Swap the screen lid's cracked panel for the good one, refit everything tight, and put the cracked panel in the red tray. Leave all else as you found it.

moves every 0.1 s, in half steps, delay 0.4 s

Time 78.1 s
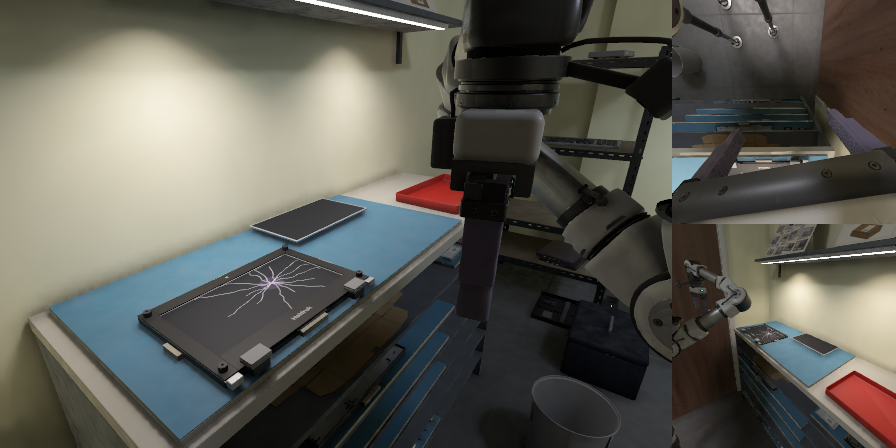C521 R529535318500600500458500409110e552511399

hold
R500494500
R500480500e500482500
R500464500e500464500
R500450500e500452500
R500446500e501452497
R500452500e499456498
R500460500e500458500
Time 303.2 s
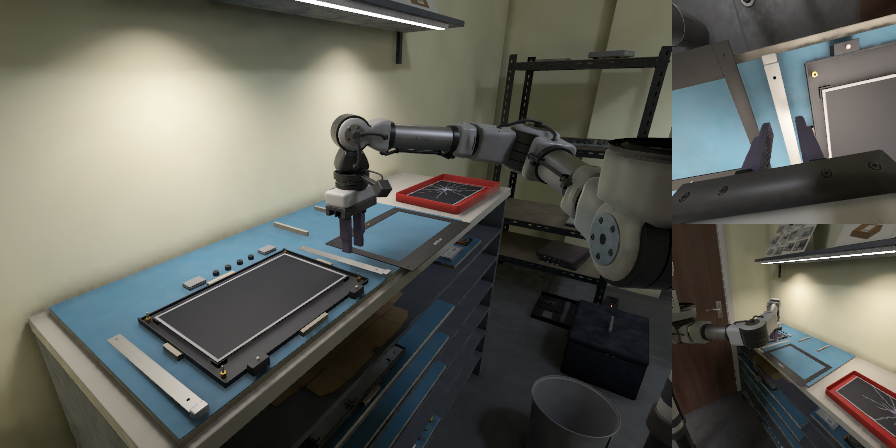C521 R505579426502600499440500420030e594532438

R499534498
R499540498
R498532501
R500522500
R500514500
hold
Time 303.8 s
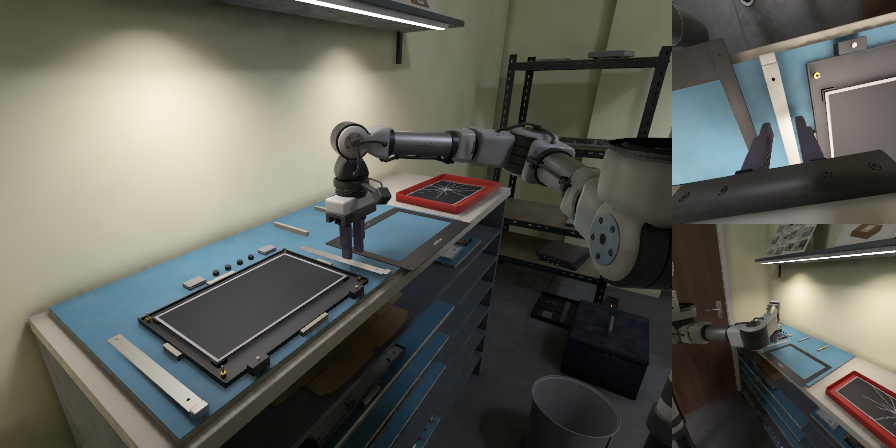C521 R505584426502600499440500420030e594534438

hold
hold
R500500500500500500493
hold
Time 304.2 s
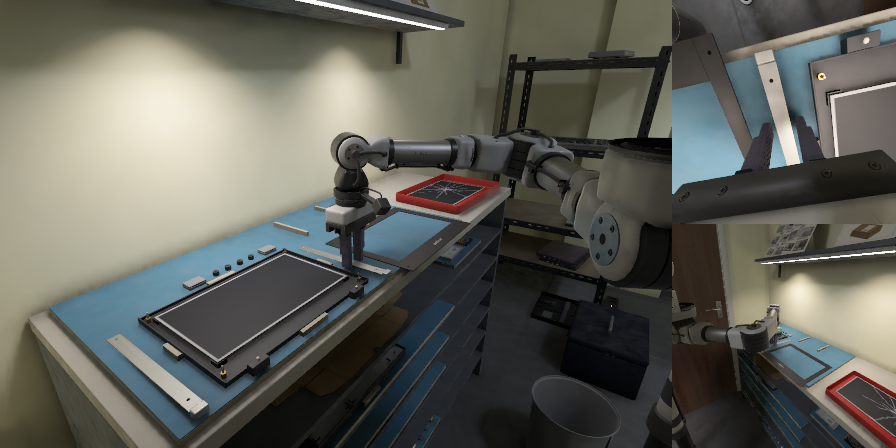C521 R505587426502600499440500420030e594536438

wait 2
R500500500500500500493
hold
R500500500500500500493
hold
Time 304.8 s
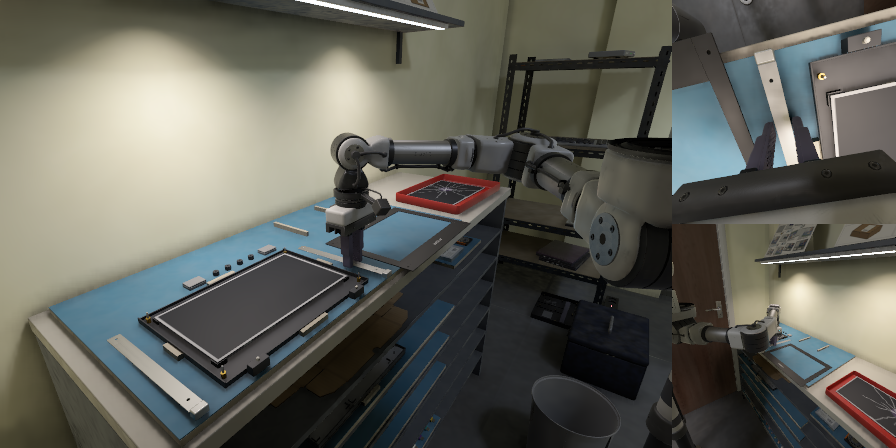C521 R505587426502600499440500420023e594536438

R500488500
R499470498
R486460487501500502500
R464464465505500504500
R452480455505500506500
R456494458
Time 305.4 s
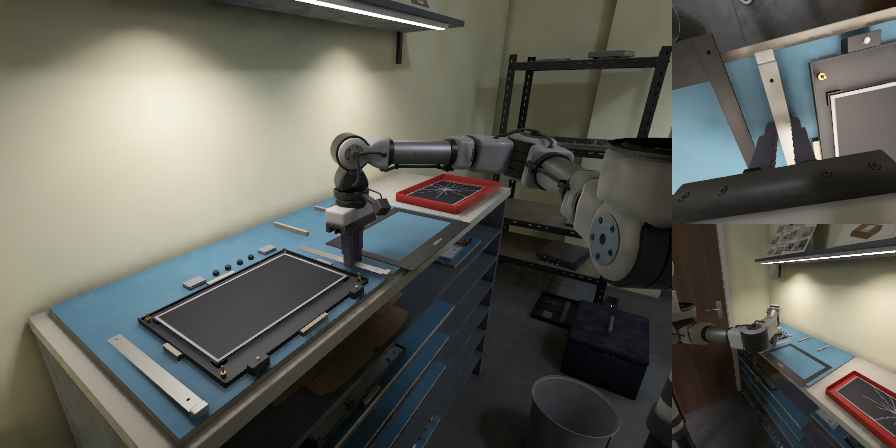C521 R505586426502600499440500420019e594534438

R473504473502500504500
R486508487
R495508496
hold
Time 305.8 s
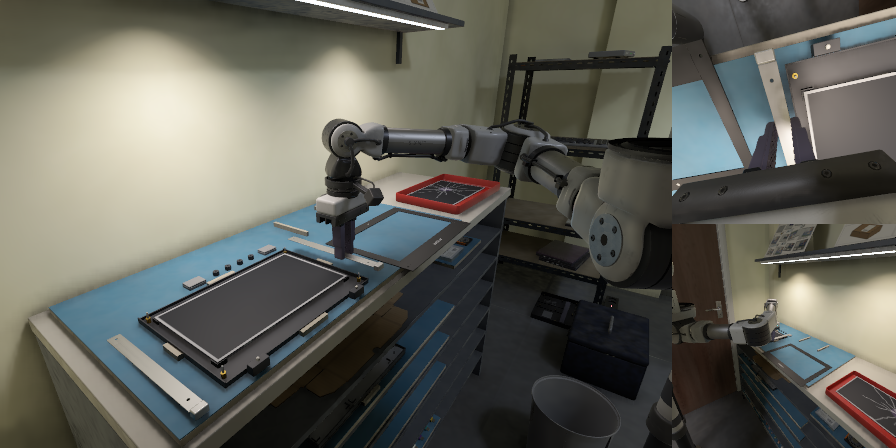C521 R497580418499600501440500420019e586531438

hold
hold
R503502501
R503506501
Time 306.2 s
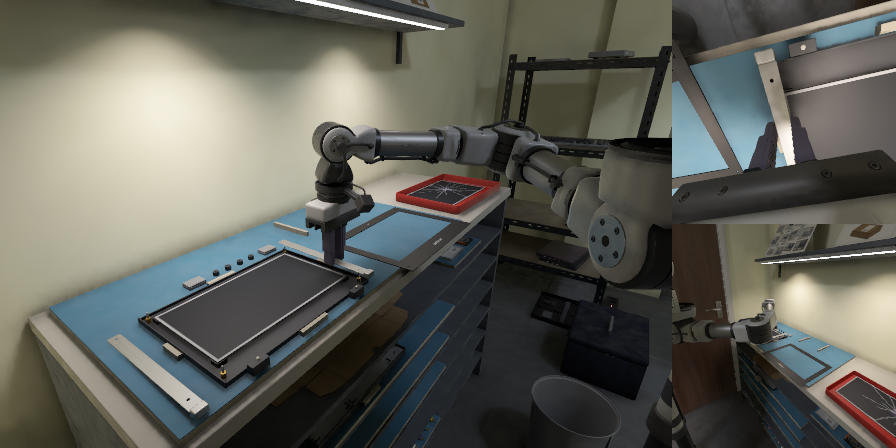C521 R495581416498600502440500420019e585532438

R500506500
R498504501
R498504501500498500500
R500504500500496500500
R502504499500498500500
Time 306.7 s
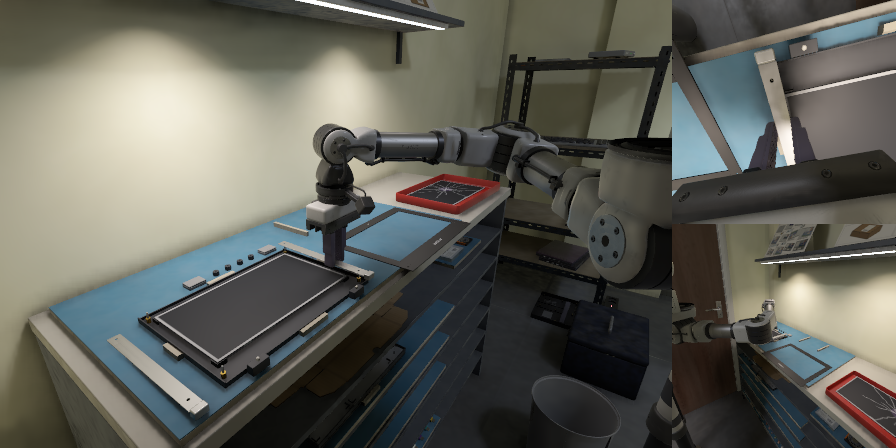C521 R496582417498600502440500420019e585532438

R504504498501504502500
R502504499501508502500
R501502502
R497502504
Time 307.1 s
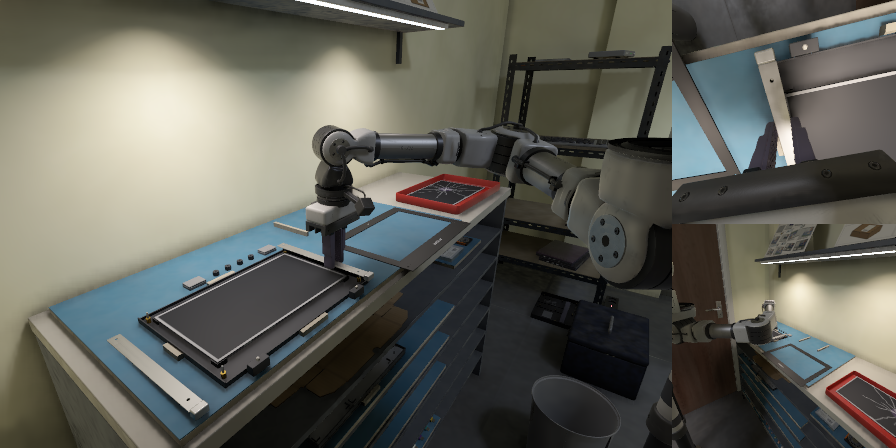C521 R496583416498600501441500419019e585533438

R496502502500496500500
R497504499500494500500
R499504498499494498500
R500504500
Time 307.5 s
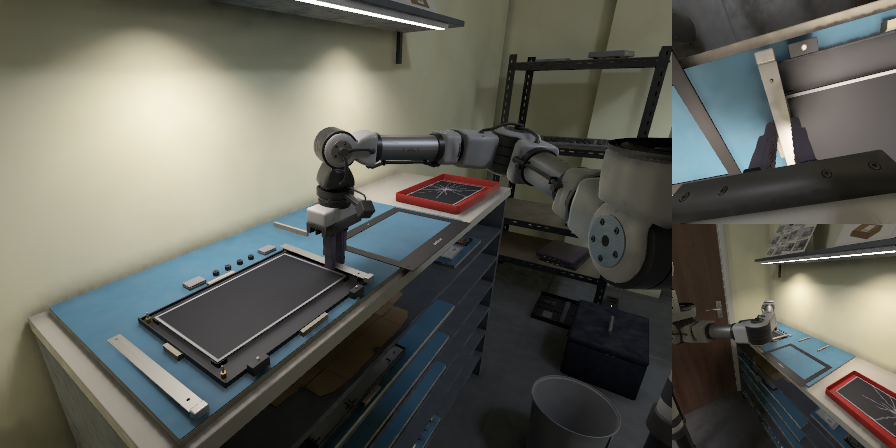C521 R496584417497600502438500421019e585533438

R502504499499502498500
R500504500499506498500
R500504500499506498500
R498502501
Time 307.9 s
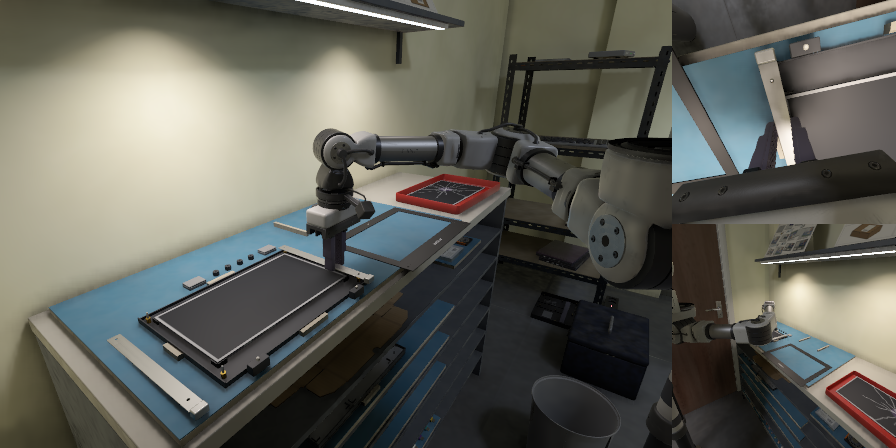C521 R496584417498600501440500420019e585533438

R498504501498500501500
R498504501497498499500
hold
R500500500
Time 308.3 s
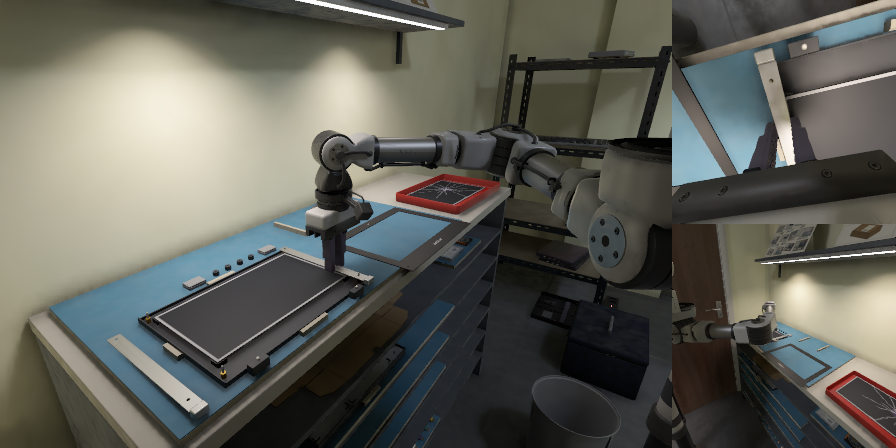C521 R496585417499600501439500421019e584533438

hold
hold
R500502500500500500511
hold
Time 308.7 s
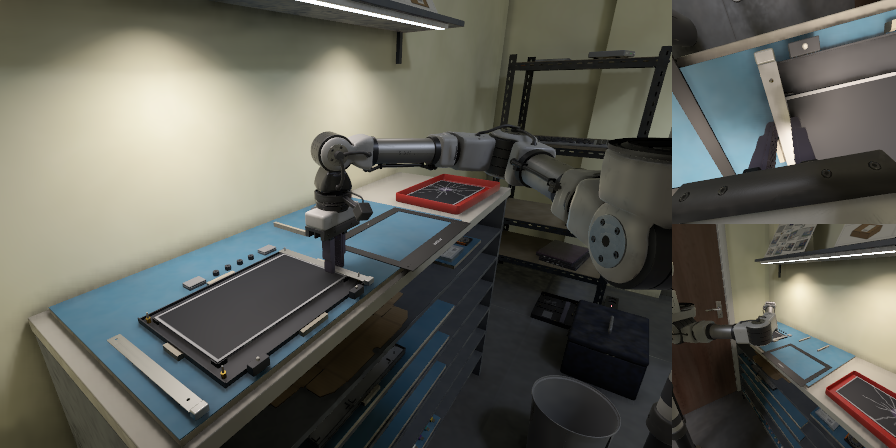C521 R495585417499600500439499421019e584534438

hold
hold
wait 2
R499488498
R495466494
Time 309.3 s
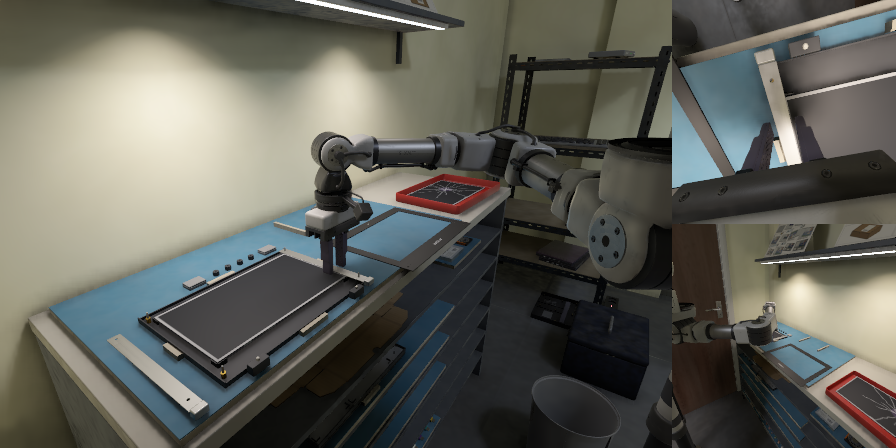C521 R496585417499600500439499421030e584534438

R478458471
R450470433
R428488404
R417498392
R417500390499500498500
R418500389
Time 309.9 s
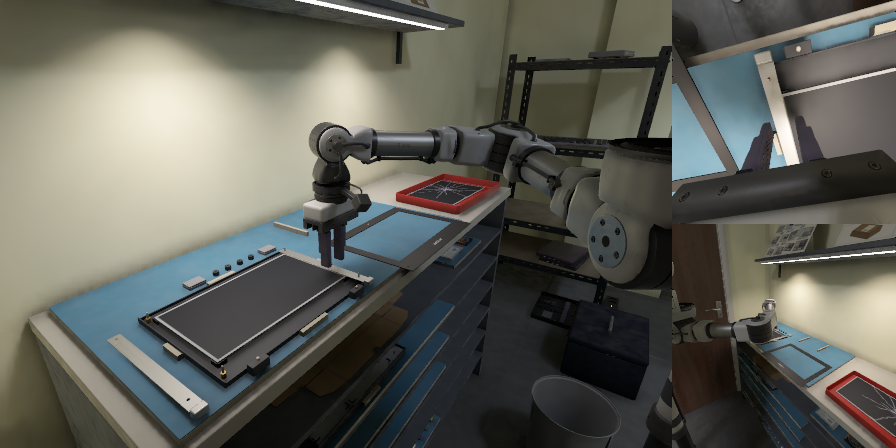C521 R493580413499600500439499421030e578530437

R418500389
R417500390
R417500390500498500500
R418500389499498498500
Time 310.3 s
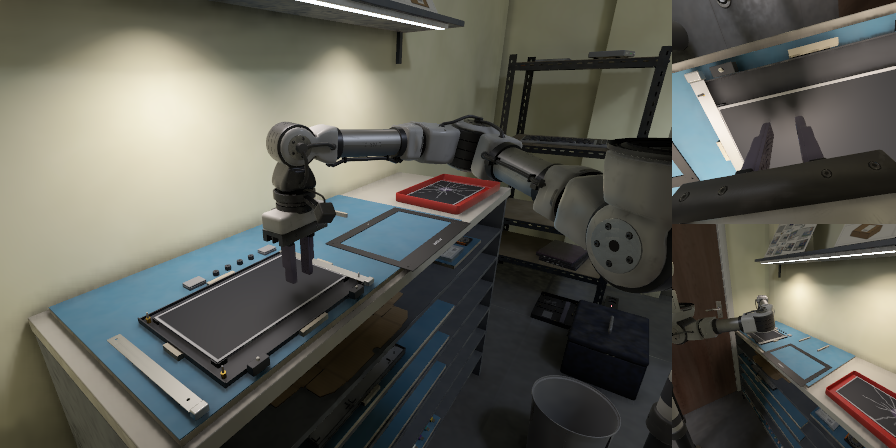C521 R474579388501600500439500420030e554528430

R420500393
R423500398498500501500
R435500412
R450500433
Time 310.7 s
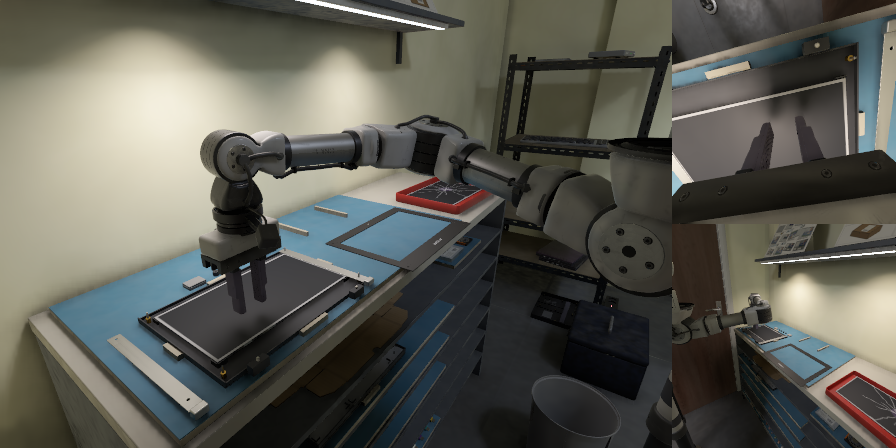C521 R457579366502600499440500420030e532527417

R466500457
R478500475
R489502488
hold
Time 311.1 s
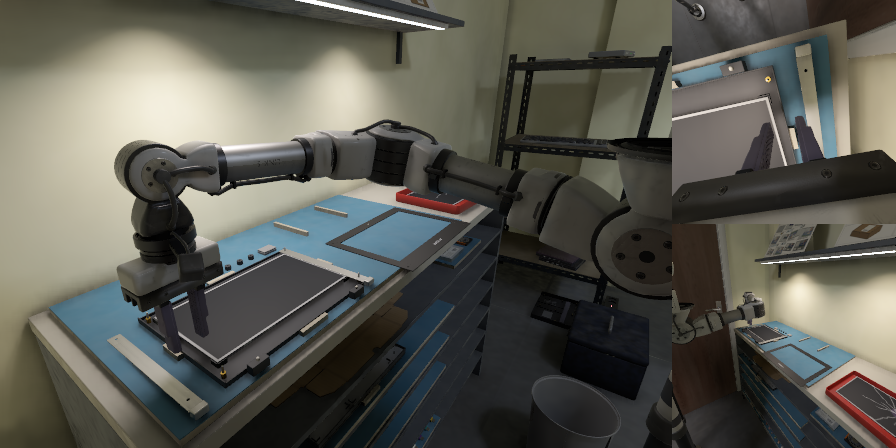C521 R444578347502600499440500420030e517527401

hold
hold
hold
R501516502
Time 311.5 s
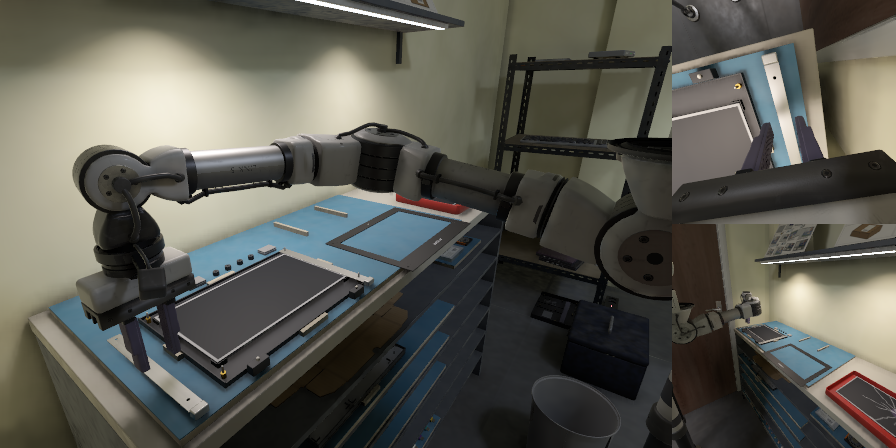C521 R441579344501600499440500420030e514527397

R501532502499500498500
R501540502
R500532500
R500522500
R500514500
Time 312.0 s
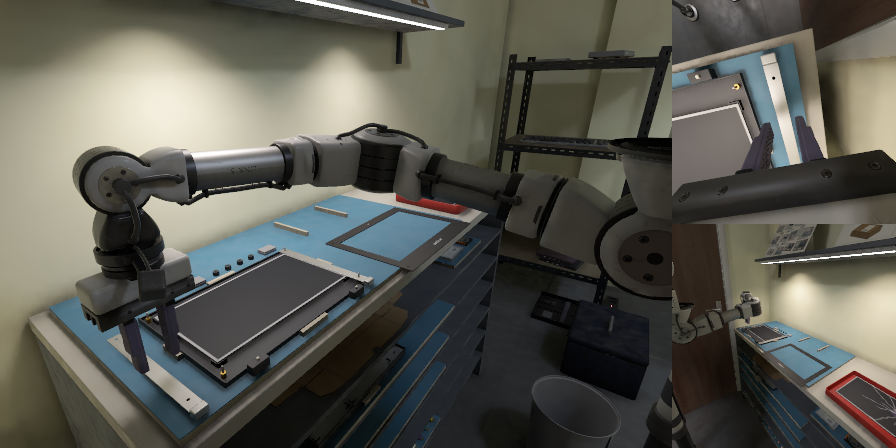C521 R441582344502600498440500420030e515529398

hold
hold
hold
R500500500500500500493
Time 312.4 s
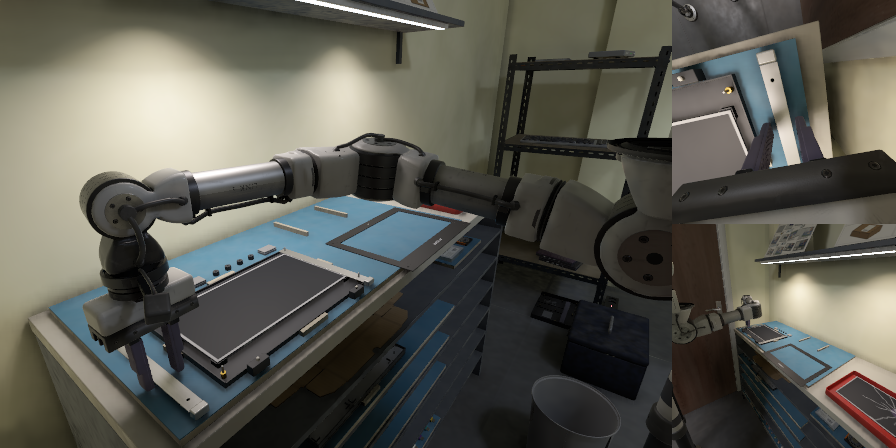C521 R441587344502600498440500420030e514532398

hold
hold
hold
R500500500500500500493
hold
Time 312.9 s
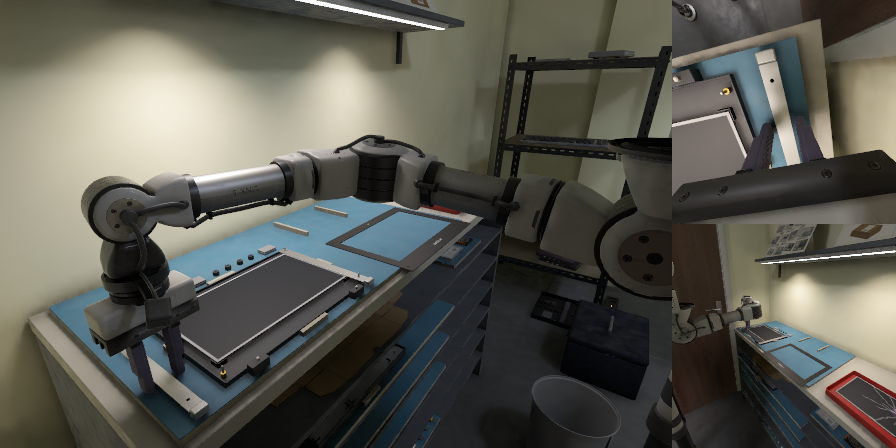C521 R441587344502600498440500420027e514532398

R500500500500500500493
hold
R500496500
R501480502
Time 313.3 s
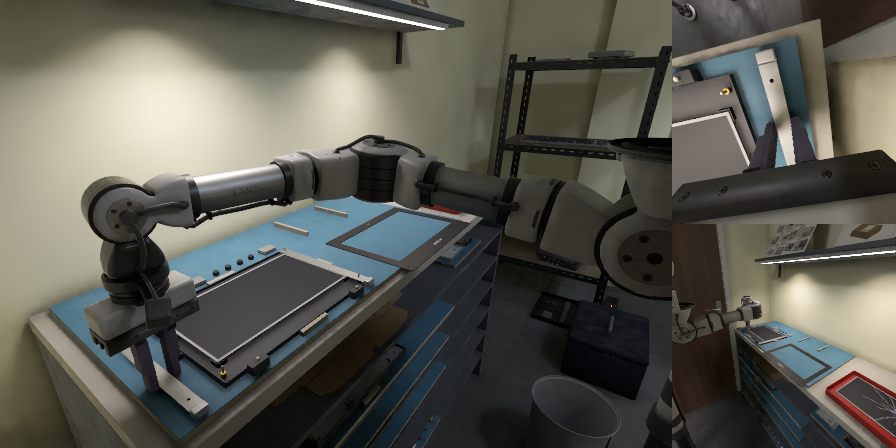C521 R441587344502600498440500420019e514532398

R505462506501500502500
R520460526502500504500
R534470545503500505500
R537486551505500504500
R529498539504502503500
R517508520
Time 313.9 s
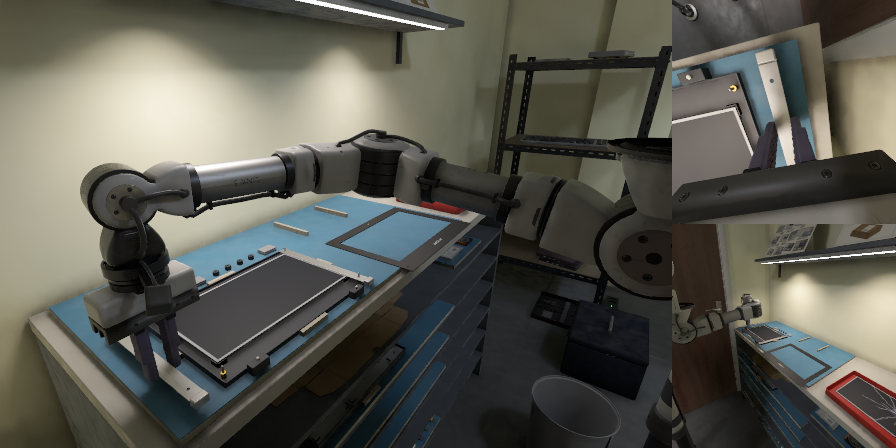C521 R443581346501600499440499420019e516529400

R507510510501500502500
R501508502
hold
hold
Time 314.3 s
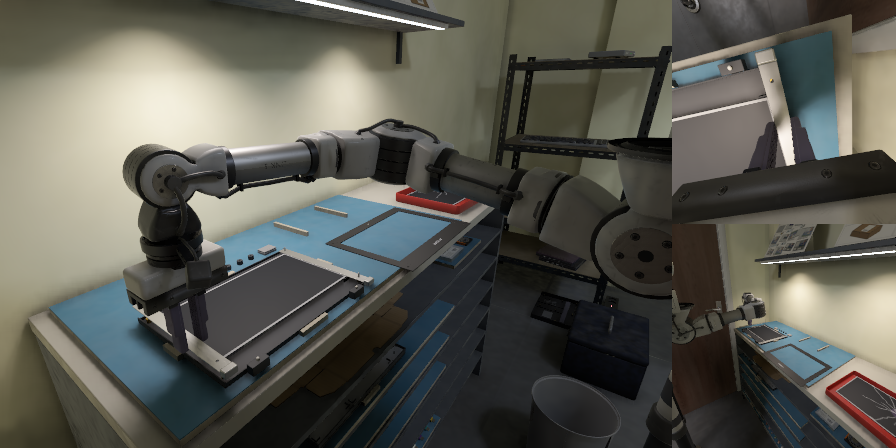C521 R449581354498600501439500421019e523527408

hold
R502502499
R503504501
R501506502
R498506501
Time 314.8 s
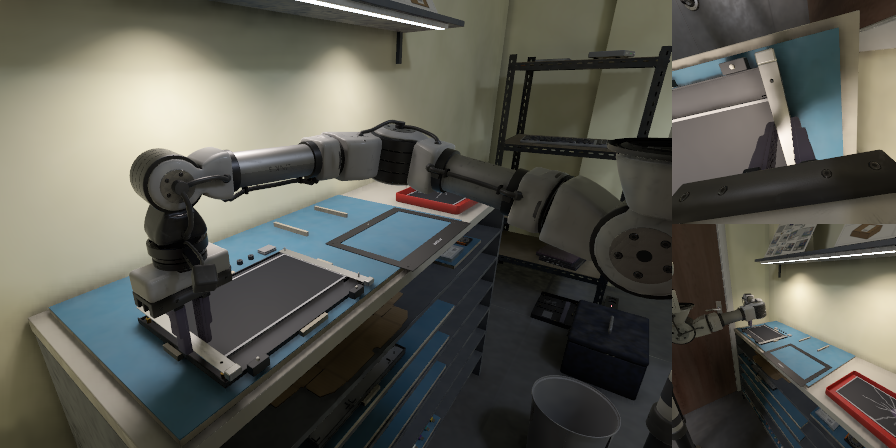C521 R449581354497600501440499420019e523527408

R499504498500498500500
R501502497500494500500
R502502499500498500500
R503502501500504500500
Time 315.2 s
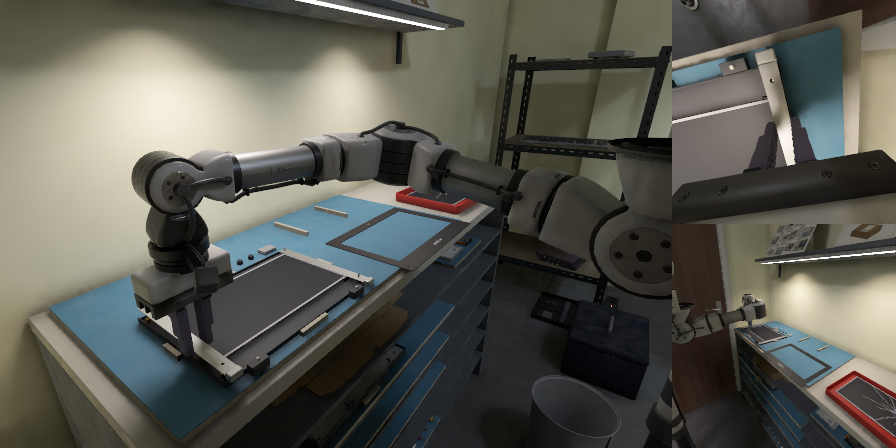C521 R449583354498600501440499420019e523528408

R503504501500508500500
R501504502500506500500
R498504501500500500500
R498502501500496500500
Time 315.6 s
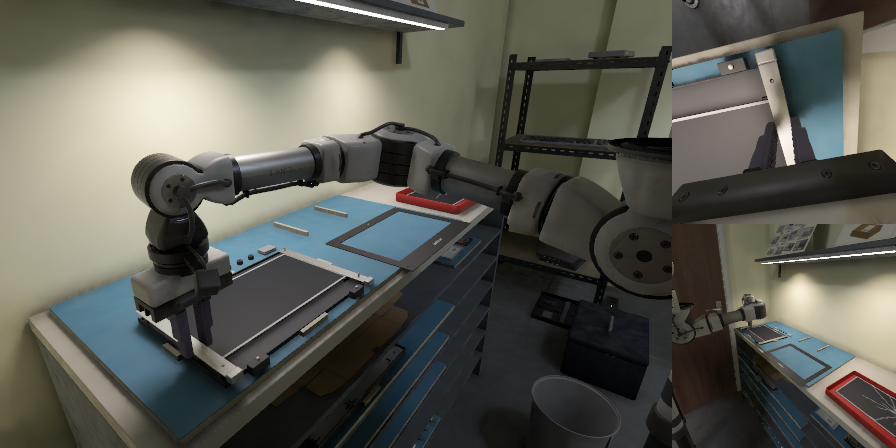C521 R449583354497600501440499420019e523528409

R497502499500494500500
R499502498499494498500
R502504499499498498500
R504504498499502498500
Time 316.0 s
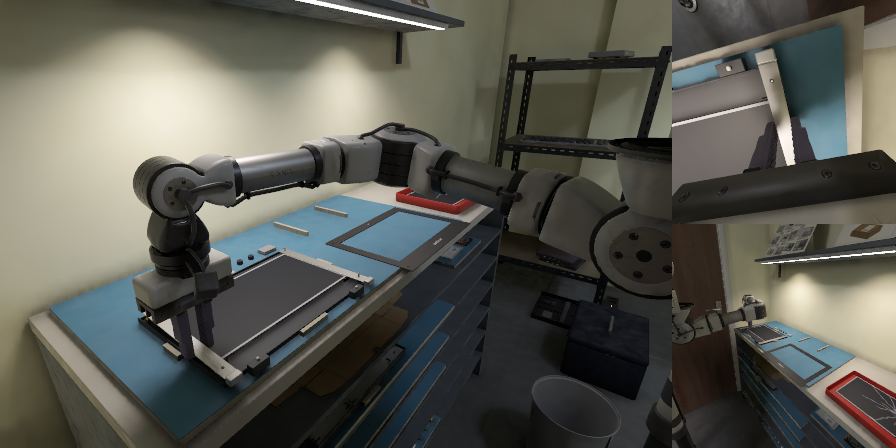C521 R449584354497600501439499420019e523528409

R503504501499506498500
R501504502499506498500
R501504502499502498500
R498504501499498498500
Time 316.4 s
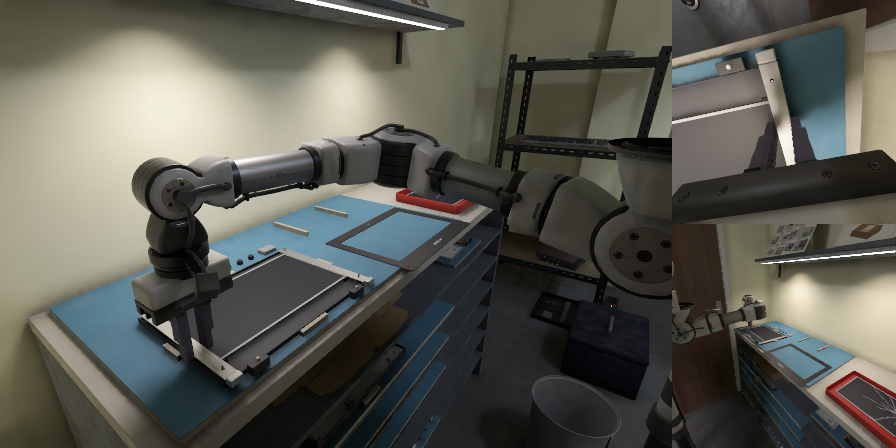C521 R449584354498600501440499420019e523529409

R500504500499498498500
hold
hold
hold
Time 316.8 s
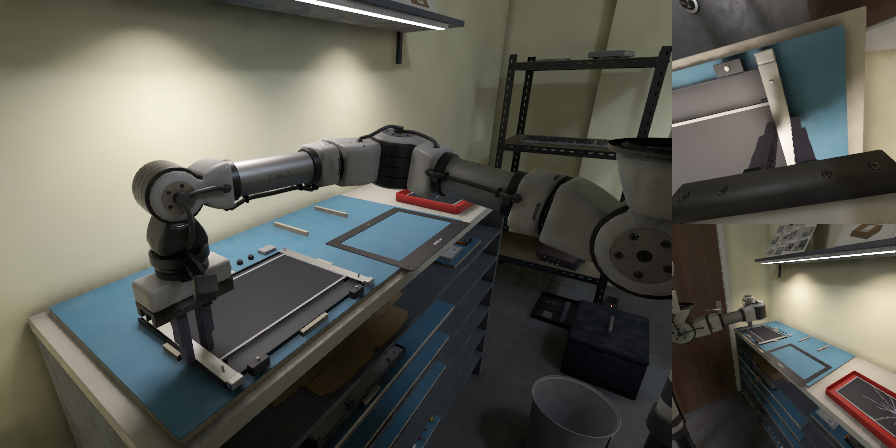C521 R449585354499600500440499420019e523529408

R500502500500500500513
hold
hold
hold
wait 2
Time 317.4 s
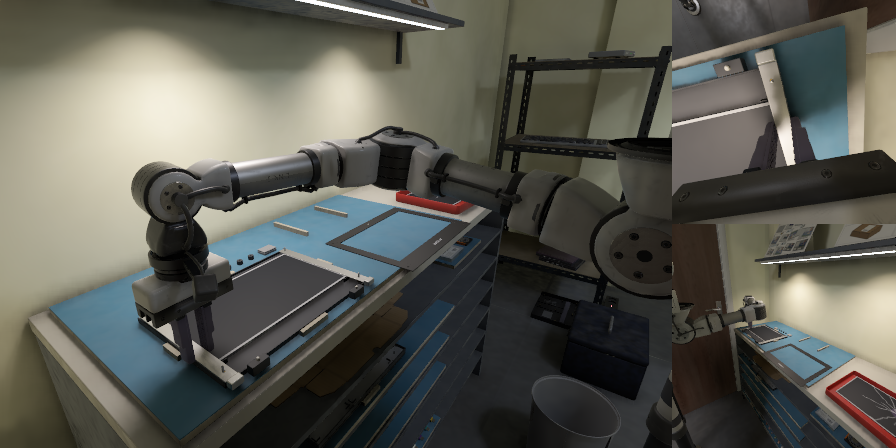C521 R449585354500600499439499420024e523530408

R502488504
R505466506500502500500
R526454525500512500500
R560464555500526500500e557488554
R587480581500536500500e586490575
R598488594500540500500e604492579
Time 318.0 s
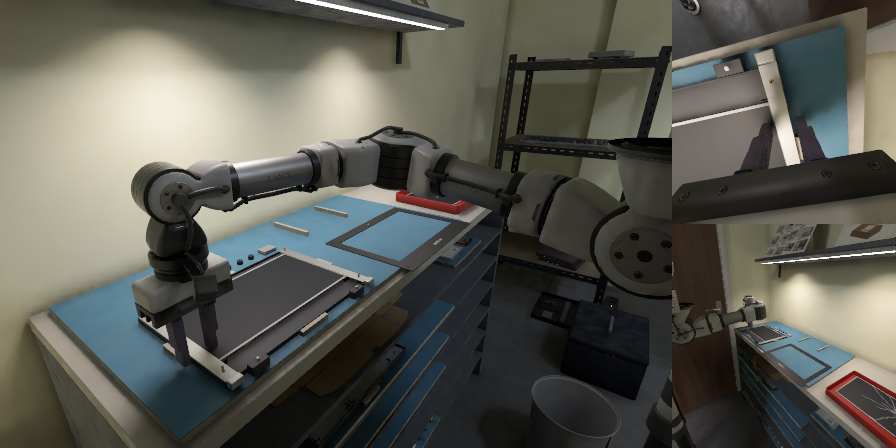C521 R450583355500600500439499421032e523528409

R600490595500542500500
R602490594499544498500
R602490594499544498500
R600490595499542498500
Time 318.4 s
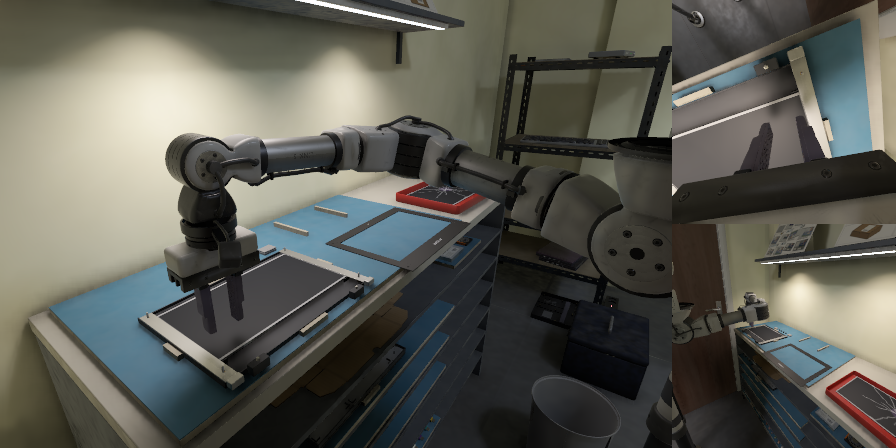C521 R465577369499600500423499436032e539526422

R600490595499542498500
R602490594501544497500
R602490594502544499500
R600490595500542500500
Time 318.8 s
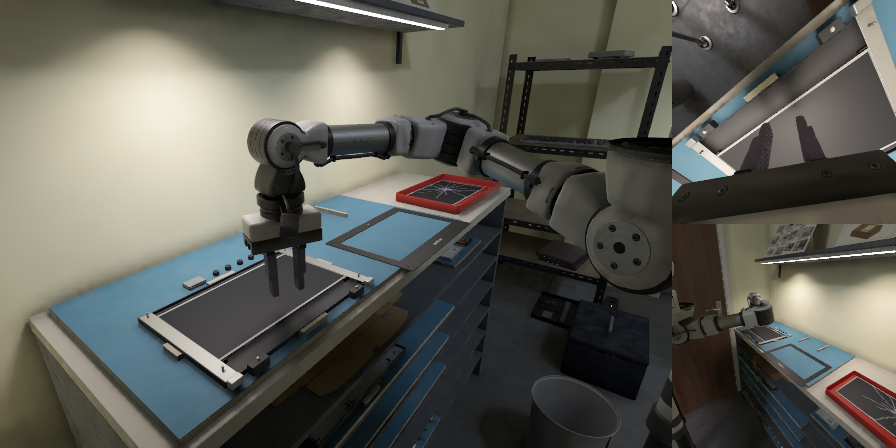C521 R485575388499600500408499461032e564524433

R600490595499542498500
R599492593499542498500
R599490593502542499500
R599490593502542499500
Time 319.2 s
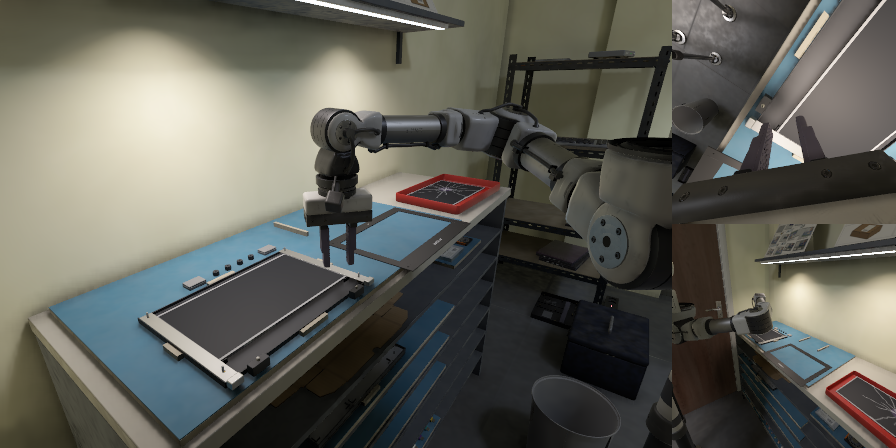C521 R505573407499600500400499491032e592524437

R600490595499542498500
R600490595499542498500
R598490591500542500500
R594490587502540499500
